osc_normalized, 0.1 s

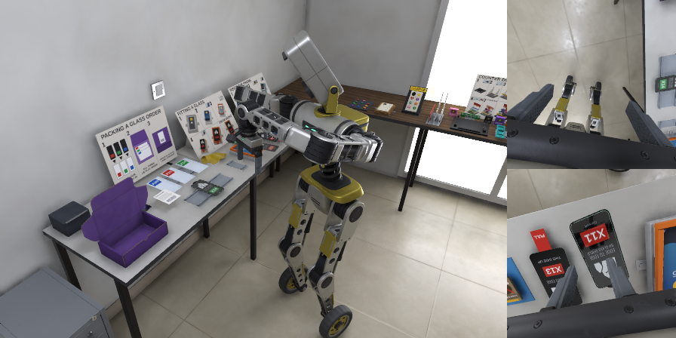R -121 -625 75, 0 0 -100, 91 42 0, 45. L 403 -5 356, 0 0 -100, 0 -100 0, 110. Base. Camera 990 938 1021, -46 -71 -53, -84 54 0

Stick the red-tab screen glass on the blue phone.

[-0.129, -0.011, -0.001, 0.000, 0.000, 0.000, 0.19, 0.000, 0.000, 0.000, 0.000, 0.000, 0.000, -1.00, 0.000, 0.000, 0.000]
